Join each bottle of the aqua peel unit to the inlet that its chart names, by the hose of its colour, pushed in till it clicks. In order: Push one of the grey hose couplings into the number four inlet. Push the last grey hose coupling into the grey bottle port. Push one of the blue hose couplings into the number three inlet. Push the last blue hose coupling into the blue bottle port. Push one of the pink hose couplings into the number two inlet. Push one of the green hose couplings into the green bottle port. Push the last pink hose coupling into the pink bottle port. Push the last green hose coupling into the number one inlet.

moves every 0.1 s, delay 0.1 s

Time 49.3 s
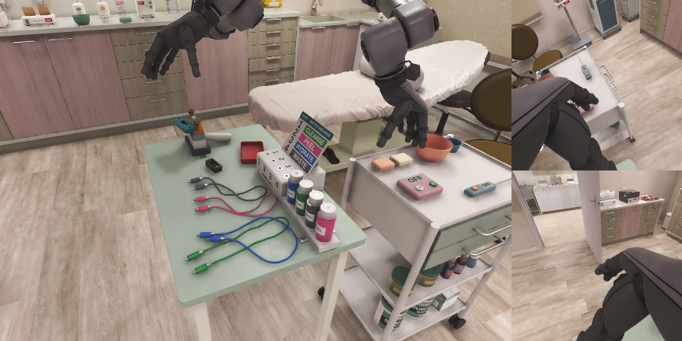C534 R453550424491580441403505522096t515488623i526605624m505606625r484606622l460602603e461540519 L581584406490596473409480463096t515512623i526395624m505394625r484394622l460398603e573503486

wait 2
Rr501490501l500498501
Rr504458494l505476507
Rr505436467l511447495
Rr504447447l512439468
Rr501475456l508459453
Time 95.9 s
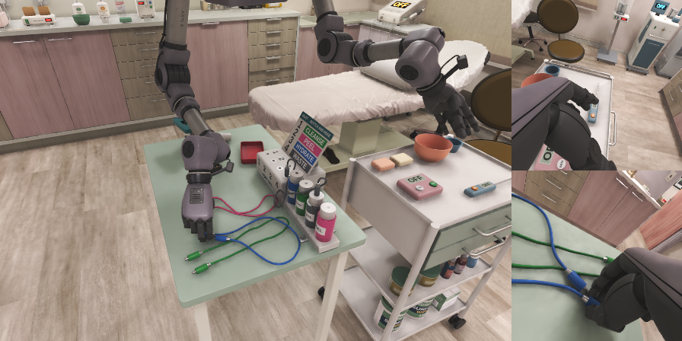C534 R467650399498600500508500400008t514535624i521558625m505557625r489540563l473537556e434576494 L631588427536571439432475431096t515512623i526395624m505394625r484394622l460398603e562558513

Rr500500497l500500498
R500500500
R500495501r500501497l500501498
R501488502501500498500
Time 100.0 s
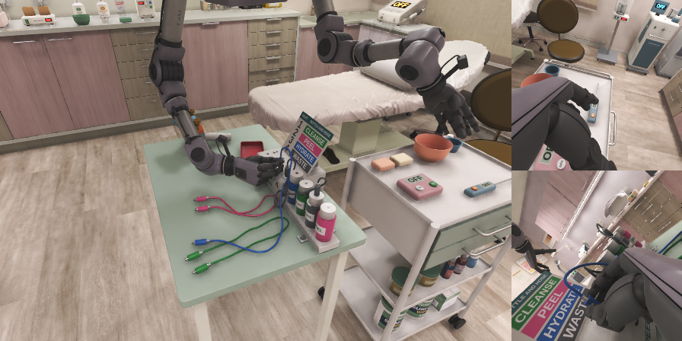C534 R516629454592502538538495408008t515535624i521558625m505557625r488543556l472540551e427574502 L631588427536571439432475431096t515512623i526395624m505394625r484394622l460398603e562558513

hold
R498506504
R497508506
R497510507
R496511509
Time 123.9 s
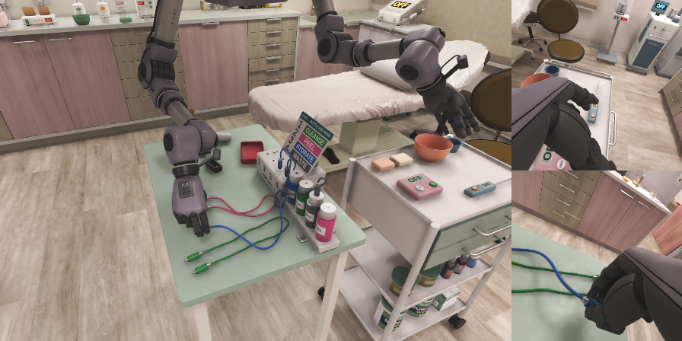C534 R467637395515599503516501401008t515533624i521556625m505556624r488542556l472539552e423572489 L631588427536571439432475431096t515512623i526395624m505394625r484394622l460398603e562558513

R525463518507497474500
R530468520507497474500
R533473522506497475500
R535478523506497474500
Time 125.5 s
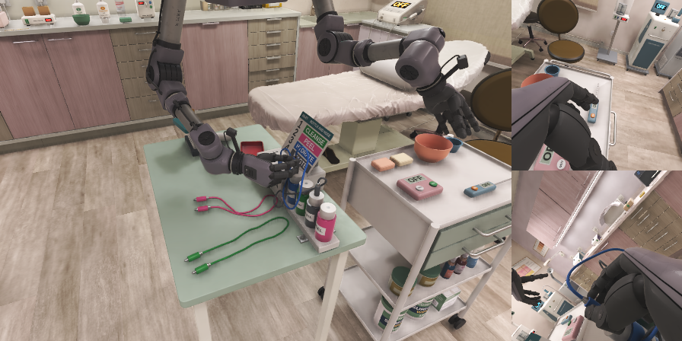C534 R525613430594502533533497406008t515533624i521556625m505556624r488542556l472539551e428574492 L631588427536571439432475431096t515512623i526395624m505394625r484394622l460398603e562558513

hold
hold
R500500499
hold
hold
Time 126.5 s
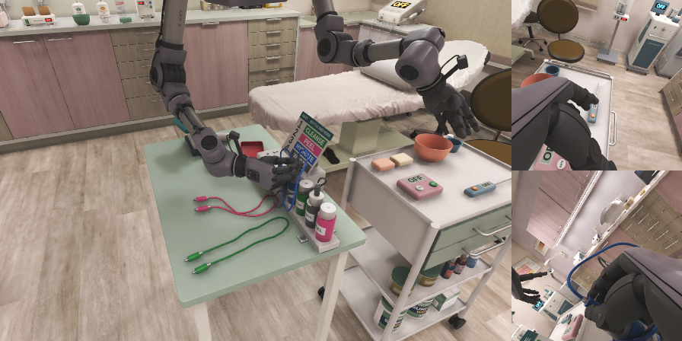C534 R527615430594502533533497406008t515533624i521556625m505556624r488542556l472539551e431575492 L631588427536571439432475431096t515512623i526395624m505394625r484394622l460398603e562558513

R500504500
R500504500
R500504500
R499504501
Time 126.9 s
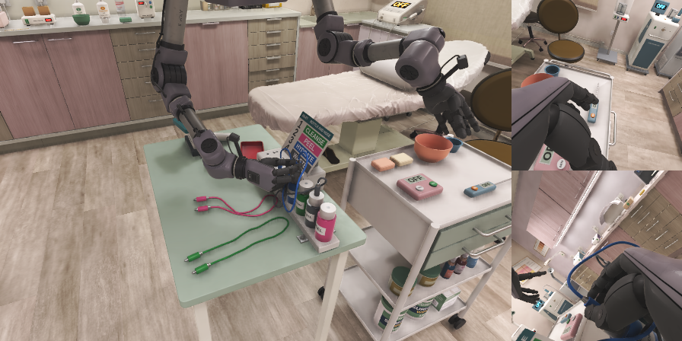C534 R527616430594502533533497406008t516533624i521556625m505556624r488542556l472539551e431575491 L631588427536571439432475431096t515512623i526395624m505394625r484394622l460398603e562558513

R499505502
R499505503
hold
Ri498479490m500485492r500501500l500501500
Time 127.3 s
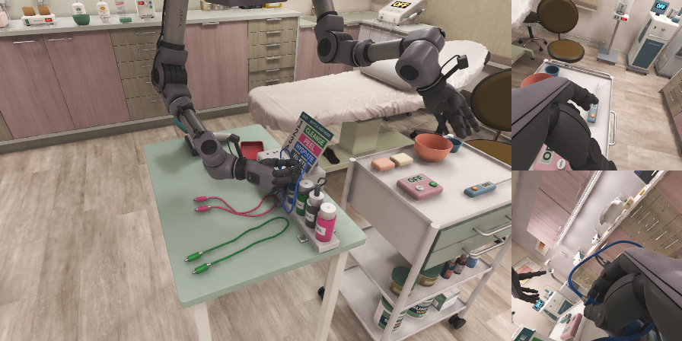C534 R527617430594501533533497406008t517534624i521557625m505556624r488542556l472539551e432575491 L631588427536571439432475431096t515512623i526395624m505394625r484394622l460398603e562558513

R498504502
hold
R499504502
R499506504
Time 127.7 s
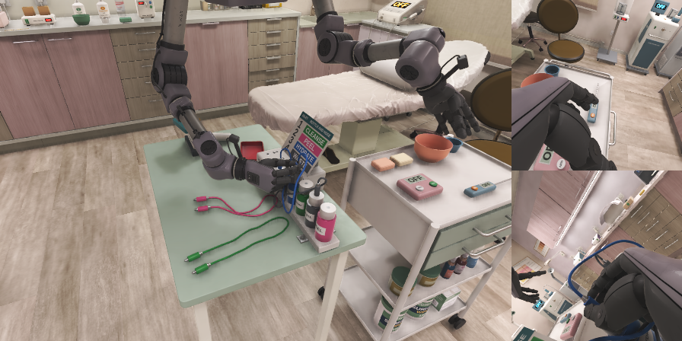C534 R526617430594501533533497406008t517534624i521557625m505556624r488543556l472540551e432575491 L631588427536571439432475431096t515512623i526395624m505394625r484394622l460398603e562558513

R498508506
R497509507t503535482
R496511508
R496513508
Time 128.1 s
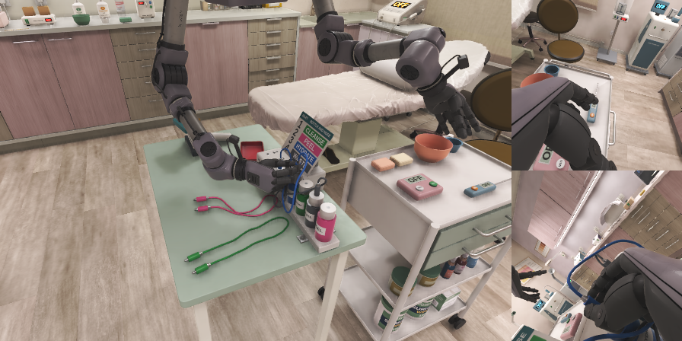C534 R526618431594501533533496406008t517535623i521557625m505557625r488543556l472540551e432575491 L631588426536571439432475431096t515512623i526395624m505394625r484394622l460398603e562558513

R496513508i498479491m500482491
R497511509
R497510510
hold
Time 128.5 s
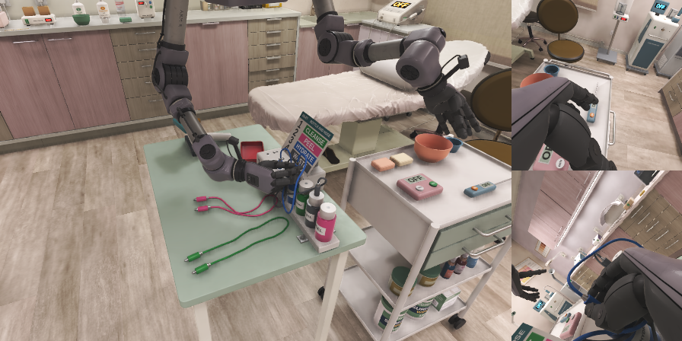C534 R526619431594501533533496406008t517536623i521559626m505559626r488543556l472540551e432576491 L631588426536571439432475431096t515512623i526395624m505394625r484394622l460398603e562558513

hold
R498507507
R498504505
R499501503
R500499501
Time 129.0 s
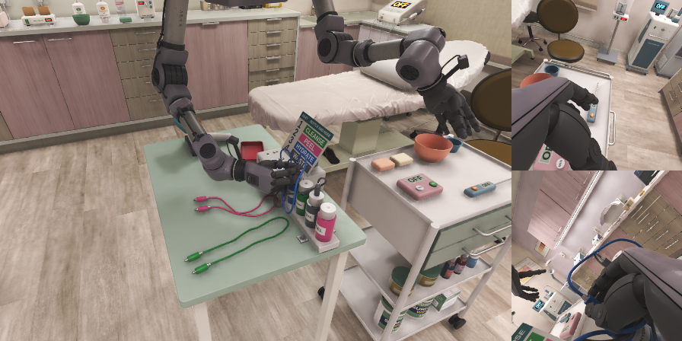C534 R526619431594501533533496406007t516536623i521559626m505559626r488543556l472540551e432576491 L631588426536571439432475431096t515512623i526395624m505394625r484394622l460398603e562558513

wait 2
R500500501
hold
Rt503525489i499483493m500485492
R499500501t501509497i500494498m500495498
R499501501t500499500i500501500m500501500
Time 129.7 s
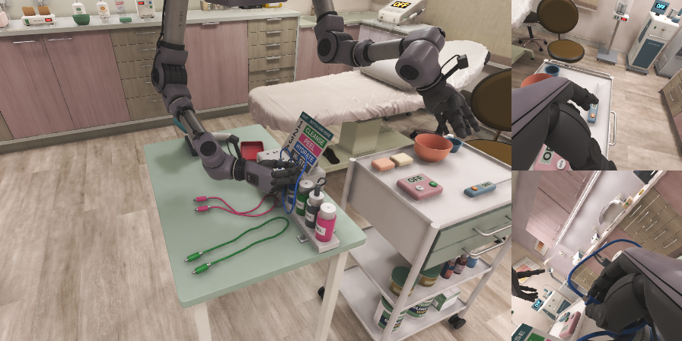C534 R526618431594502533533497406008t515536623i521559626m505558626r488543556l472540551e432575491 L631588427536571439432475431096t515512623i526395624m505394625r484394622l460398603e562558513

hold
Ri500501500
R499500500t500500499m500500499
R498500500t500498499i500502499m500502499
R495499499t500493500i501507499m500506499r500499503l500499502
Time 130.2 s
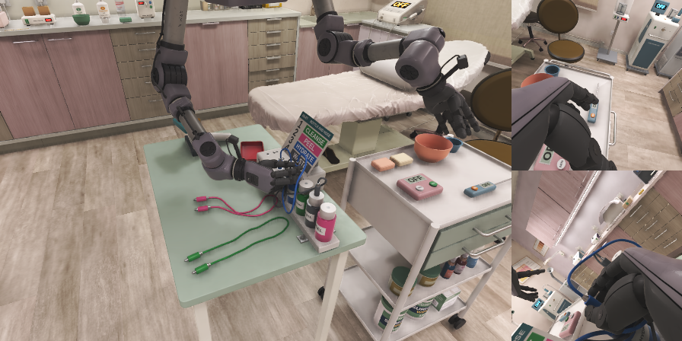C534 R526618431594502533533497406013t515534623i522561626m505561626r488543556l472540551e431575491 L631588427536571439432475431096t515512623i526395624m505394625r484394622l460398603e562558513

R491497498500500501500t500493501i501508498m500508499r500498506l500499504
R483496496498500506500t500495502i500505500m500505500r500497507l500499504
R476495494496500511500i500501500m500501500r500498506l500499505
R466496494495501517500r500499504l500499504
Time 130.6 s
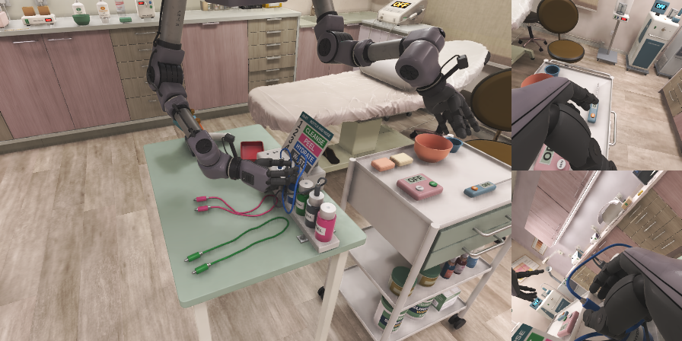C534 R522618430594506533534498406026t515527624i522568625m505568625r488541561l472539554e427574491 L631588427536571439432475431096t515512623i526395624m505394625r484394622l460398603e562558513

R460497495494502522500r500500503l500499504
R458499496493502524500i500499500
R459501497492502524500r500500501
R460503498492502524500
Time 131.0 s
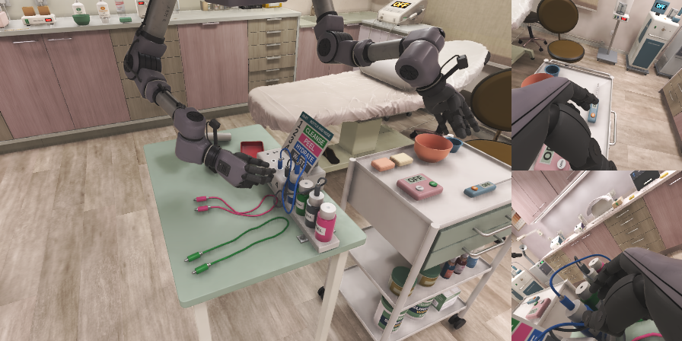C534 R502618427586542529532500405025t515527624i522567625m505567625r489540566l473538559e407565497 L631588427536571439432475431096t515512623i526395624m505394625r484394622l460398603e562558513

R460506500493502524500
R460509501493502525500
R461512501492502525500
R462515502492503525500
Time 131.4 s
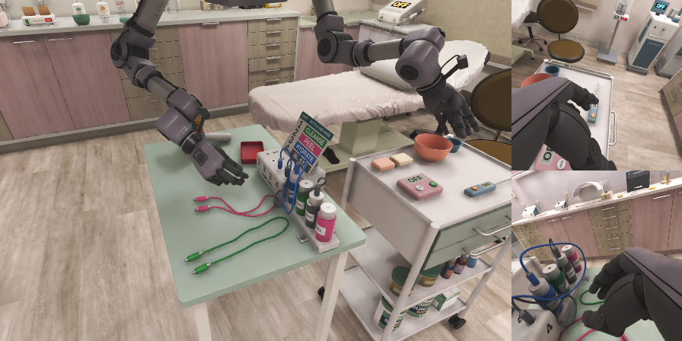C534 R486621427568569522530501405025t515527624i522567625m505567625r489540566l473538559e400560502 L631588427536571439432475431096t515512623i526395624m505394625r484394622l460398603e562558513

R463517503493503525500
R464521504493502525500
R467524504493502525500
R475524504493502526500
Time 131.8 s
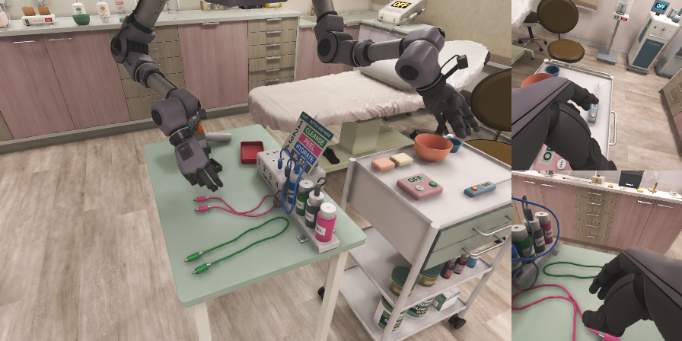C534 R467630428535593510527501404025t515527624i522567625m505567625r489540566l473538559e401560512 L631588427536571439432475431096t515512623i526395624m505394625r484394622l460398603e562558513

R483523504493502525500
R491520502494502521500
R497515502496501516500
R500508501498501509500
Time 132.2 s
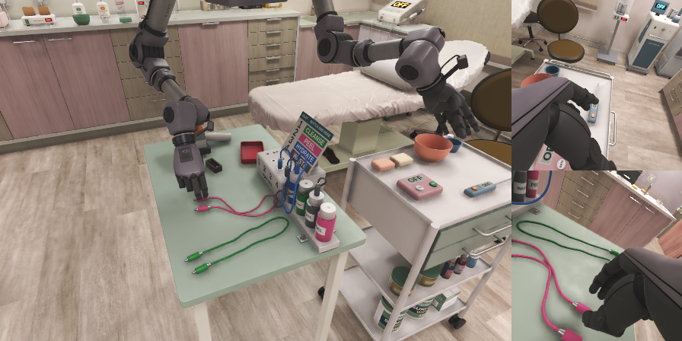C534 R460638428506600501524500403025t515527624i522567625m505567625r489540566l473538559e411565518 L631588427536571439432475431096t515512623i526395624m505394625r484394622l460398603e562558513

hold
hold
hold
R502508497
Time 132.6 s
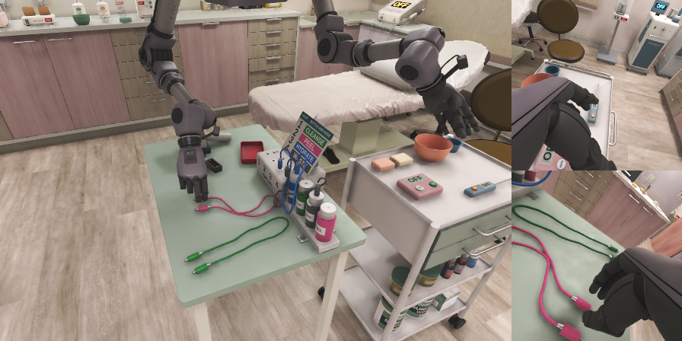C534 R459639429498600499524500403025t515527624i522567625m505567625r489540566l473538559e415567520 L631588427536571439432475431096t515512623i526395624m505394625r484394622l460398603e562558513

R504516494
R504520493500501500500
R503520494
R501516497
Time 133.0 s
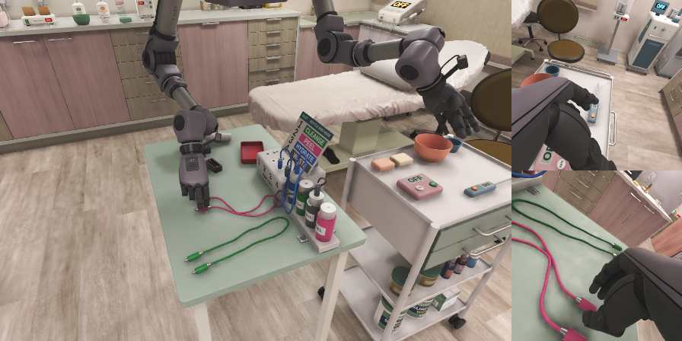C534 R461645426498600500523500403025t515527624i522567625m505567625r489540566l473538559e419569517 L631588427536571439432475431096t515512623i526395624m505394625r484394622l460398603e562558513

R501510499
R500506500
hold
Rt500501500
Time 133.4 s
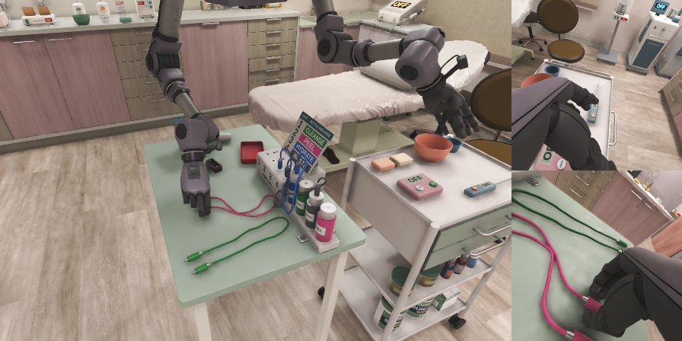C534 R461650426498600500523500403026t515526625i522567625m505567625r489540566l473538559e421571516 L631588427536571439432475431096t515512623i526395624m505394625r484394622l460398603e562558513

hold
Rt500503500i500498500m500499500
Rt500506500i500495500m500496500
hold
Rt500507499i500495500m500496500
Rt500508499i500495500m500495500
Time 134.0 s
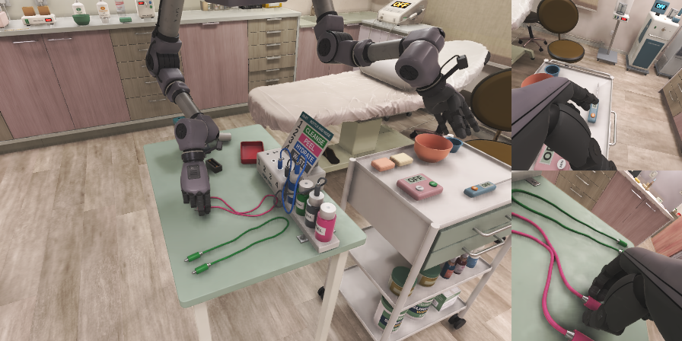C534 R461650426498600500523500403021t515528625i522562625m505563625r489540566l473538559e421571516 L631588427536571439432475431096t515512623i526395624m505394625r484394622l460398603e562558513

Ri500495500
R500502500i499495500m500495500
Rt500501500m500495500
Ri500500499m500495500
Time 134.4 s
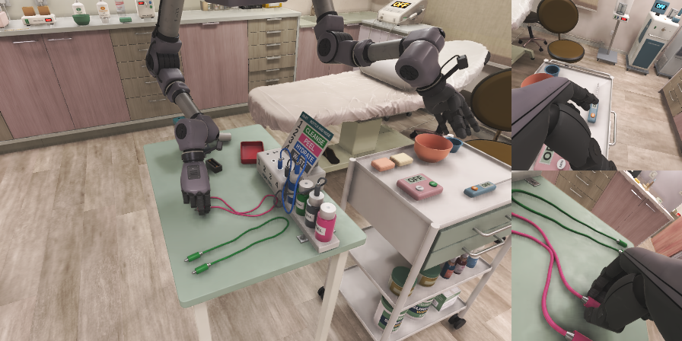C534 R461650425498600500523500403012t514531625i521558626m505558626r489540566l473538559e421571516 L631588427536571439432475431096t515512623i526395624m505394625r484394622l460398603e562558513

Rt502515495i499492497m500495497r500500499l500500499
Rt504530488i499486494m500489493r500500497l500500498
Rt506540480i498480492m500484490
Rt505538481i498480491r500500497l500500498
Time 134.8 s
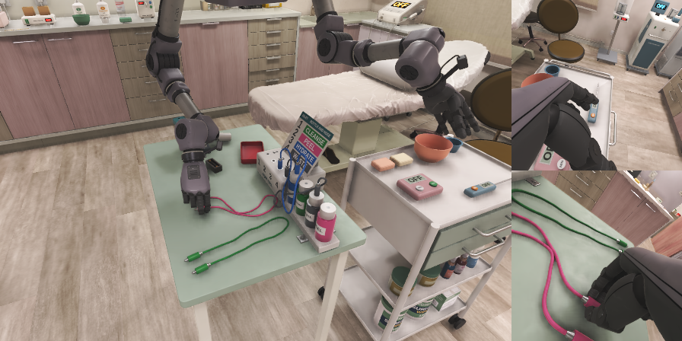C534 R461650426498600500523500403009t515534624i521557625m505557625r489540564l473538558e422571516 L631588427536571439432475431096t515512623i526395624m505394625r484394622l460398603e562558513

Rr500500497l500500498
Rl500500498
Rm500483491r500500497l500500498
hold
Rr500501497l500501498
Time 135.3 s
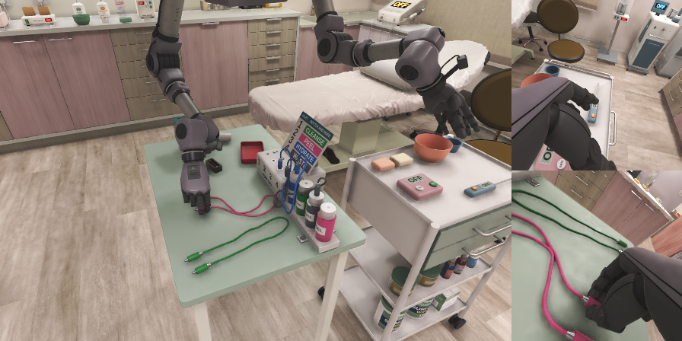C534 R461650426498600499523500403008t514534624i521557625m505557625r489540560l473538555e422571516 L631588427536571439432475431096t515512623i526395624m505394625r484394622l460398603e562558513

R500497501
R500491501500500499500
R501483502502500495500r500501498l500501498
R504477504504499489500
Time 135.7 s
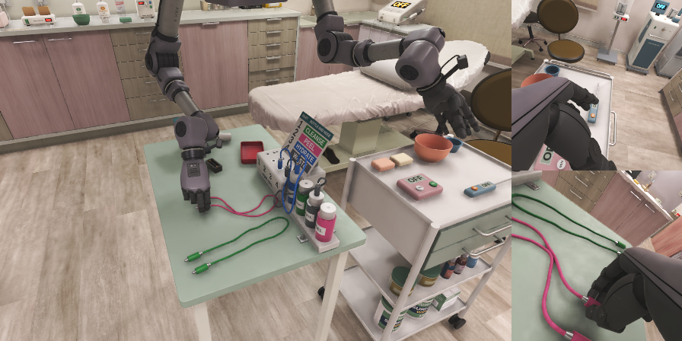C534 R461647426500600500523500403008t514534624i521557625m505557625r488541558l473539553e421570517 L631588427536571439432475431096t515512623i526395624m505394625r484394622l460398603e562558513

R509472509506497483500
R515469515508497478500
R520471519510497476500
R524476521510496475500
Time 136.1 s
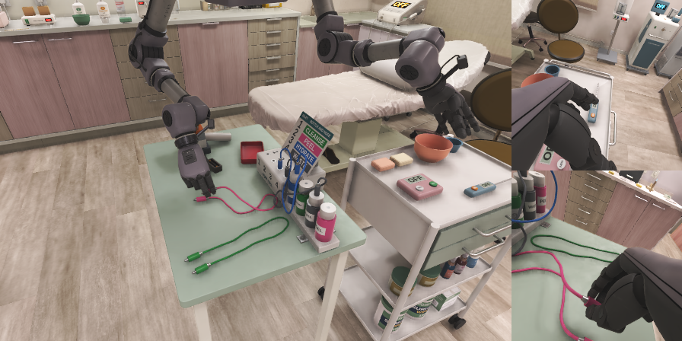C534 R467635431527596510526503404008t514534624i521557625m505557625r488542556l472540552e409564516 L631588427536571439432475431096t515512623i526395624m505394625r484394622l460398603e562558513

R526480522509497475500
R527484523509497476500
R529487525510497475500
R529490524510496475500
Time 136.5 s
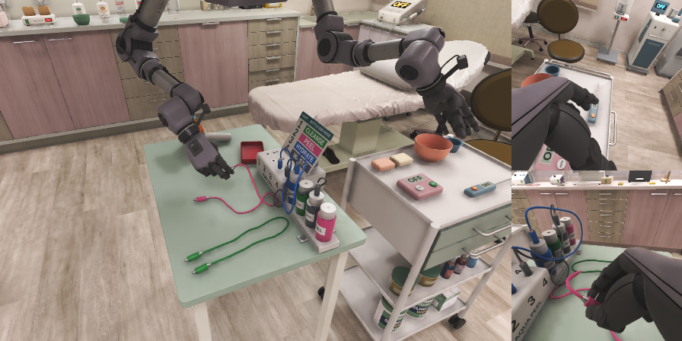C534 R480626442558578524532505406008t514534624i521557625m505557625r488542556l472540552e400558515 L631588427536571439432475431096t515512623i526395624m505394625r484394622l460398603e562558513

R530493525510496475500
R531496525509497476500t507536482m500483490r500501500l500501499
R533500526510497475500
R533502524510496475500
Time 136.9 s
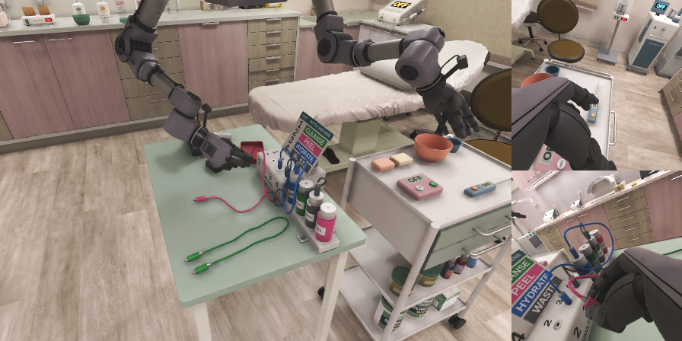C534 R494623453580549536539505408008t514534624i521557625m505557625r488543556l472540551e400559514 L631588427536571439432475431096t515512623i526395624m505394625r484394622l460398603e562558513

R530504521509496475500
R526506517509497477500
R521508513507498480500
R517509509505498485500
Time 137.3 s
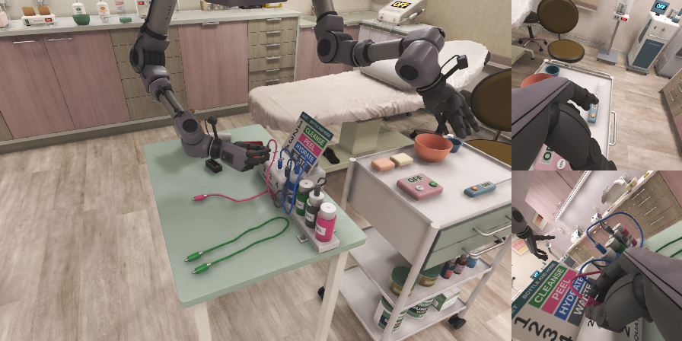C534 R507623462589513544544502410008t514534624i521557625m505557625r488543556l472541551e411567511 L631588427536571439432475431096t515512623i526395624m505394625r484394622l460398603e562558513

R511508506503498492500
R507506504
R503504502
hold
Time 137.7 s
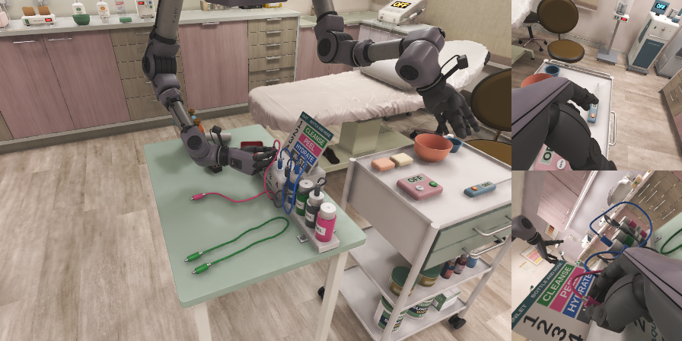C534 R512626465589502546546500411008t514534624i521557625m505557625r488543556l472541551e420571509 L631588427536571439432475431096t515512623i526395624m505394625r484394622l460398603e562558513

hold
hold
hold
hold
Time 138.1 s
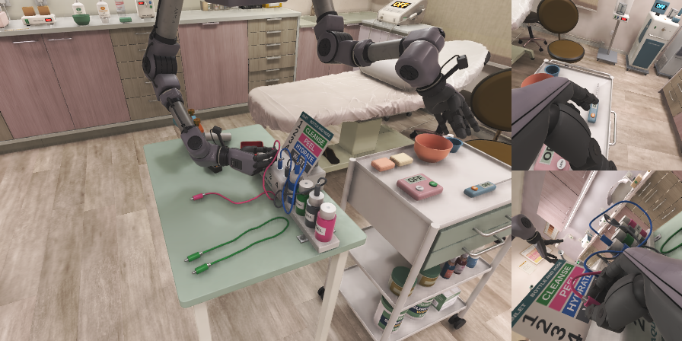C534 R512626465589502546546500411008t514534624i521557625m505557625r488543556l472541551e421571509 L631588427536571439432475431096t515512623i526395624m505394625r484394622l460398603e562558513

R501502499
R501504498t506538481i498479491m500482491
R501504498
R500503499
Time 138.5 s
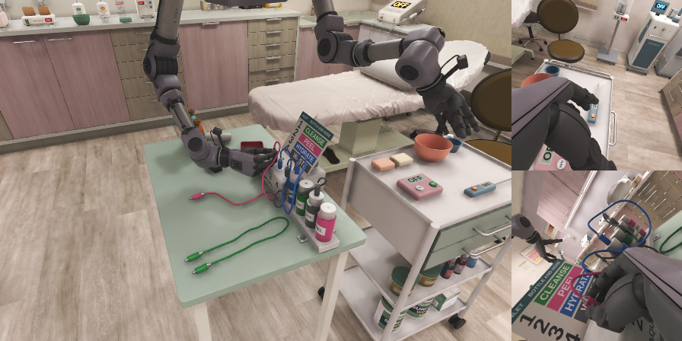C534 R512627464589502546546500411008t514535624i521557626m505557625r488543556l472541551e422572508 L631588427536571439432475431096t515512623i526395624m505394625r484394622l460398603e562558513

R500504501
R500504501t506538481i498477490m500481490
R500503500
R500504501
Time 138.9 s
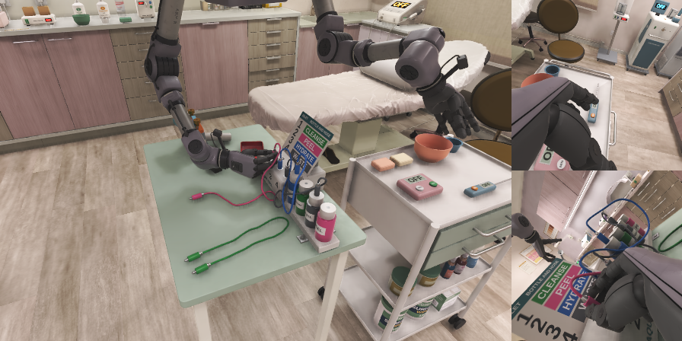C534 R512628464589502546546500411008t515535624i521557626m505557625r488543556l472541551e423572507 L631588427536571439432475431096t515512623i526395624m505394625r484394622l460398603e562558513

R499505502t505539480
R499505502
R499504502
R499503502
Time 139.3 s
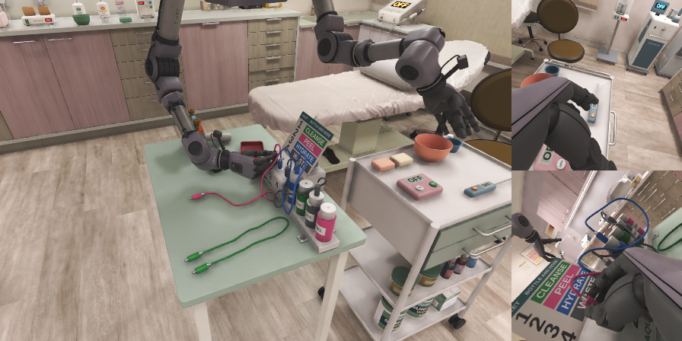C534 R512629464589501546546500411007t515535624i521558626m505557626r488543556l472541551e423573507 L631588427536571439432475431096t515512623i526395624m505394625r484394622l460398603e562558513

hold
hold
R498506504
R497508505
